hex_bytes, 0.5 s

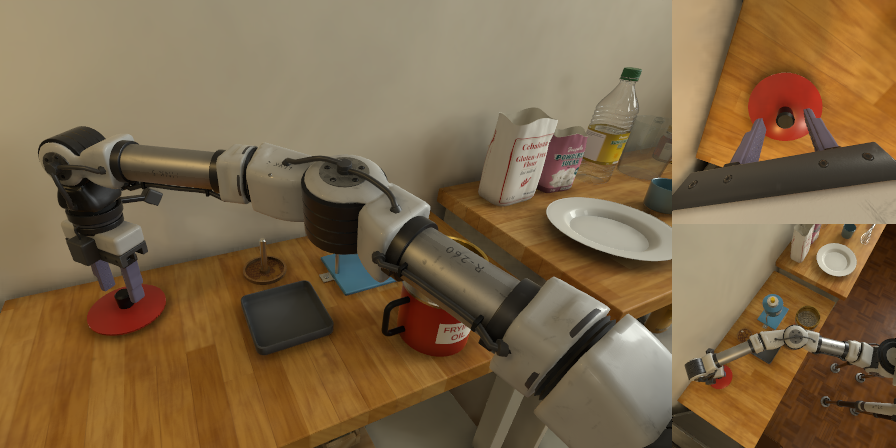R -334 422 482, 0 100 0, 92 0 -40, 54. Camera 474, 1 52 85, 100 -3 0

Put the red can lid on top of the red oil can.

7FB8058BB7FD7FF7F9FF4
